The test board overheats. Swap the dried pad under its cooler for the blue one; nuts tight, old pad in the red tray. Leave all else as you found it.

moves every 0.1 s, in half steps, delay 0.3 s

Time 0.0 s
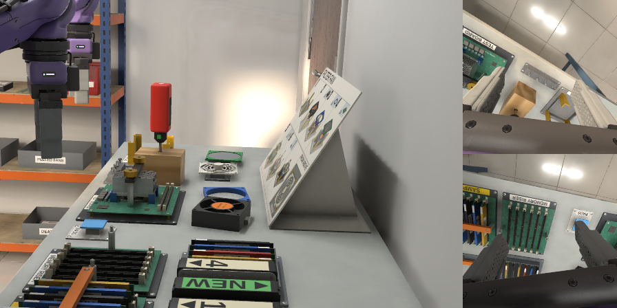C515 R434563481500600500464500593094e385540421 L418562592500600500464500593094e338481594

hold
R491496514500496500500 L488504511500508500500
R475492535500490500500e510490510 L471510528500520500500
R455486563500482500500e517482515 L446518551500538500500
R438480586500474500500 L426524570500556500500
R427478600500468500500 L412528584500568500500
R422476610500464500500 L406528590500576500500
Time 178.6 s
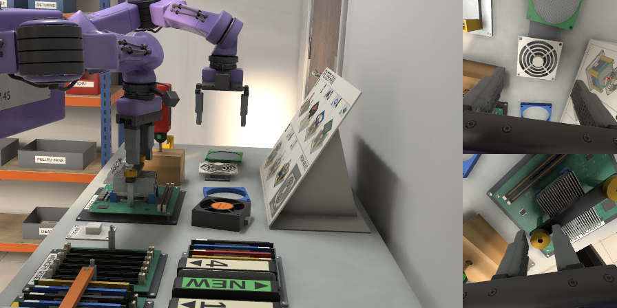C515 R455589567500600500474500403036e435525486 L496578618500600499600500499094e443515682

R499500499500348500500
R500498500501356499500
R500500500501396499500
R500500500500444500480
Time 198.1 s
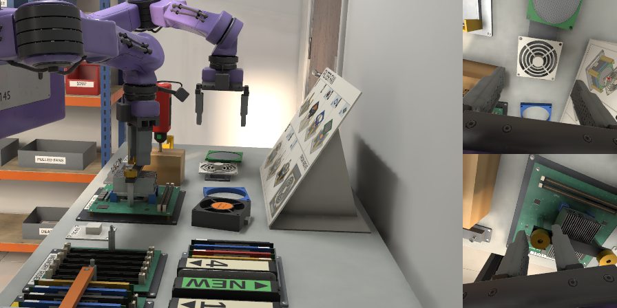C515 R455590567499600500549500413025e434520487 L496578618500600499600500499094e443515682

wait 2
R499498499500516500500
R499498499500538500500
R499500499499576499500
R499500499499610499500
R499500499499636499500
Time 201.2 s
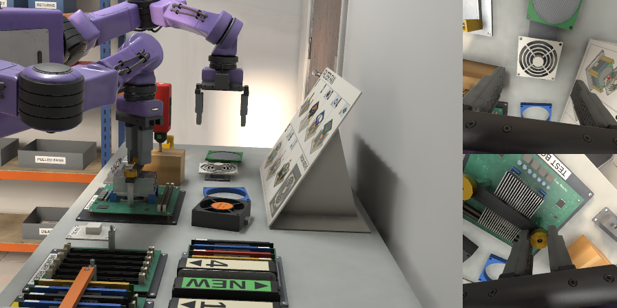C515 R455590567500600500425500567024e435544486 L496578618500600499600500499094e443514682

R499500501500408500500
R499500499500372500500
R499500499500356500500e503448494
R500498500500352500500
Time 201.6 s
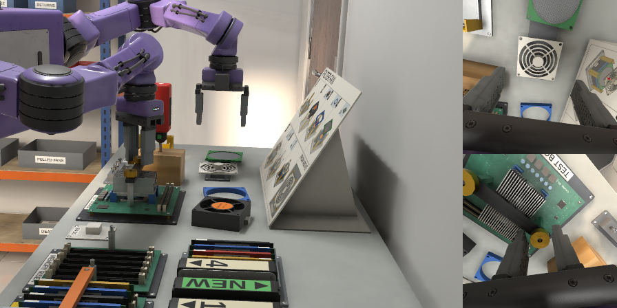C515 R455590567500600500414500551035e435544486 L496578618500600499600500499094e443515682

R500498500501350501500
R500498500501350501500
R500500500500350500500
R500500500500350500500
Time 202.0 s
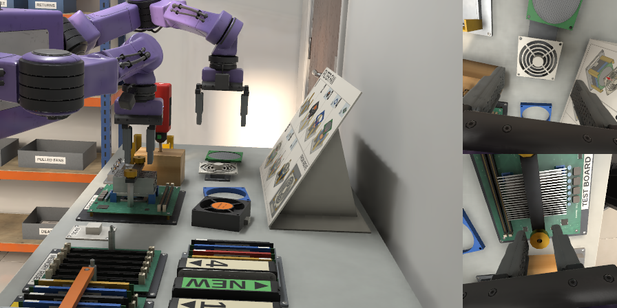C515 R455589567500600500404500473035e435536485 L496578618500600499600500499094e443515682

R500500500500356500500
R500500500500394500500
hold
hold
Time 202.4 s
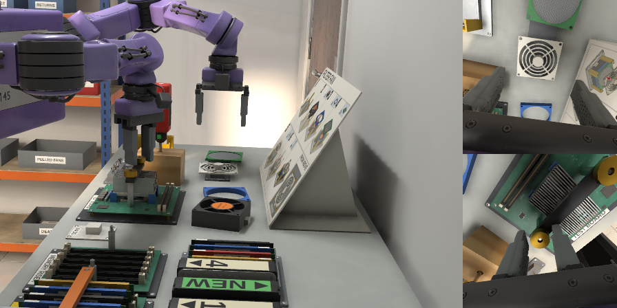C515 R455590567500600500454500411035e435530486 L496578618500600499600500499094e443515682

hold
hold
R499500499500500500480
hold
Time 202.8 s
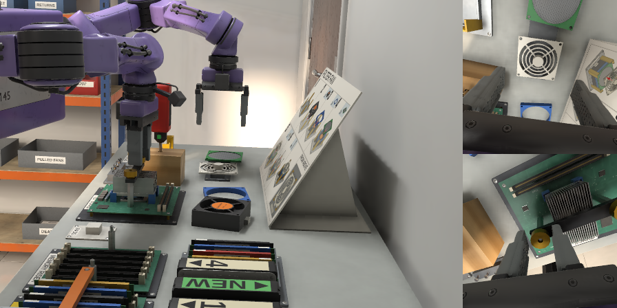C515 R455590567500600500479500402035e435528486 L496578618500600499600500499094e443515682

hold
R500500500
hold
hold
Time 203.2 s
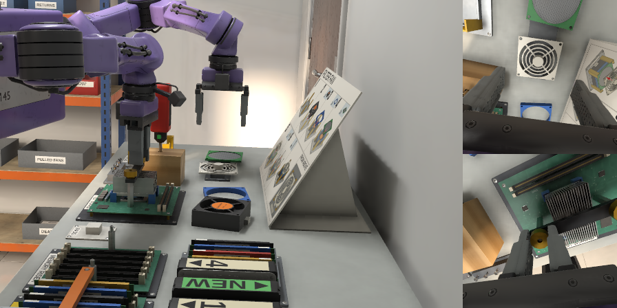C515 R455590567500600500479500402024e435528486 L496578618500600499600500499094e443515682

R500500500500502500500
R500500500500508500500
R500500500500532500500
R500500500500558500500
R500500500500564500500
R500500500500486500500
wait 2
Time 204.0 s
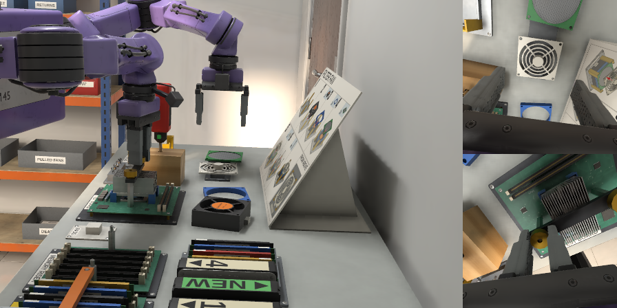C515 R455590567500600500459500409025e435529485 L496578618500600499600500499094e443515682

hold
hold
R500500500500496500511
hold
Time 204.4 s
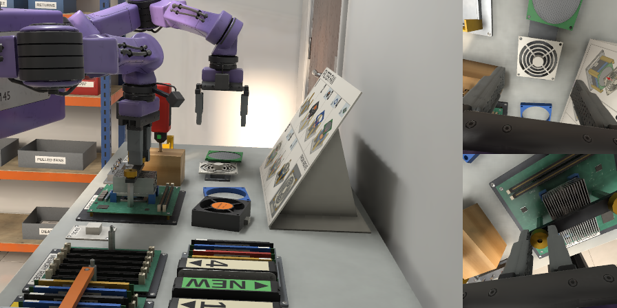C515 R455590567500600500472500404024e435528485 L496578618500600499600500499094e443515682

hold
hold
hold
hold
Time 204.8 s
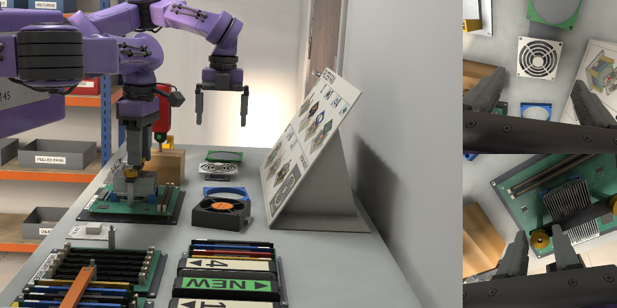C515 R455590567500600500474500404035e435528486 L496578618500600499600500499094e443515682

R500482500
R499466496
R498448477
R494442453
R492440425
R491442404500500500540
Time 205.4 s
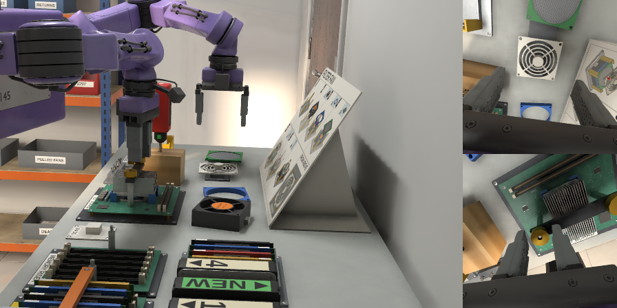C515 R455586566500600500474500404035e434526485 L496578618500600499600500499094e443515682

R490444388500500500540
R490444382500500500540
R490452394500500500520
R492462414
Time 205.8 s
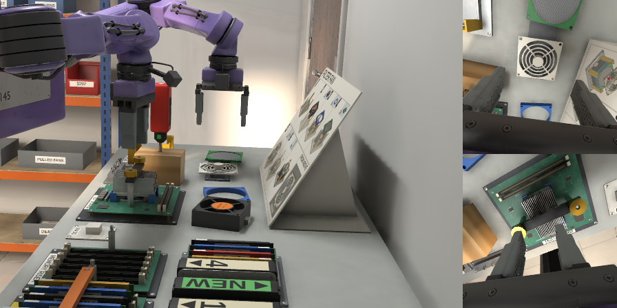C515 R454576552500600500474500404074e428521473 L496578618500600499600500499094e443515682

R494476445
hold
hold
hold
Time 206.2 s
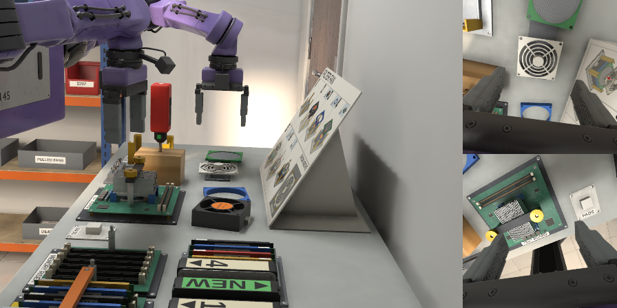C515 R453569537501600501474501404094e418517461 L496578618500600499600500499094e443515682

hold
hold
hold
hold
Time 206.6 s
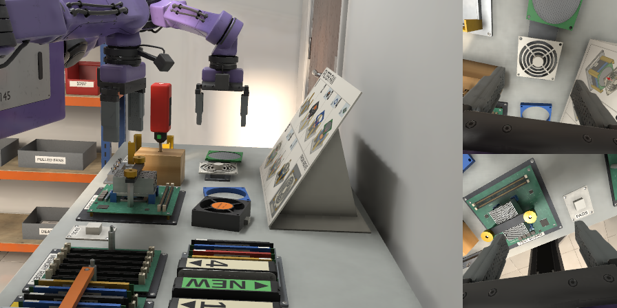C515 R453569536500600500474500404094e417517460 L496578618500600499600500499094e443515682

hold
hold
hold
hold
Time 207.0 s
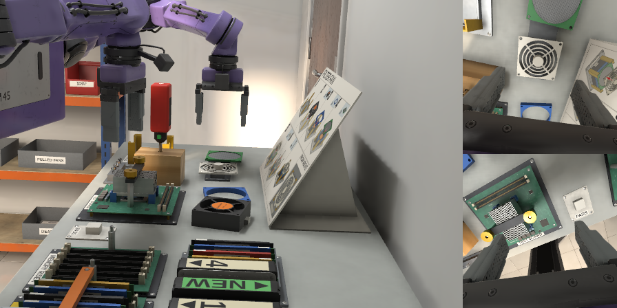C515 R453569536500600500474500404094e417517460 L496578618500600499600500499094e443515682

hold
hold
hold
hold
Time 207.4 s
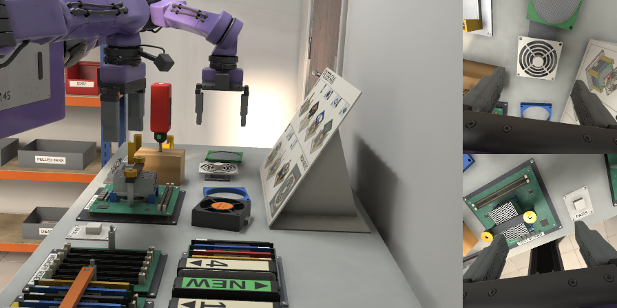C515 R453569536500600500474500404094e417517460 L496578618500600499600500499094e443515682

done
